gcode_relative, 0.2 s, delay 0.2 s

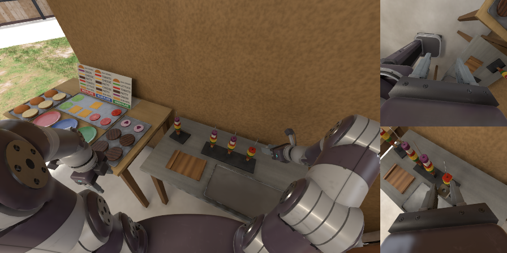R 455 -379 284, 65 24 -72, 36 -93 1, 32. L 244 310 382, 0 0 -100, 100 -9 0, 60. Base. Camera 21 0 908, 68 1 -73, 1 -100 0

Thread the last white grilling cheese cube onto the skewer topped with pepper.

T1 G91 G1 X9.7 Y2.6 Z6.3 A0.0 B0.0 C0.0 S27.1
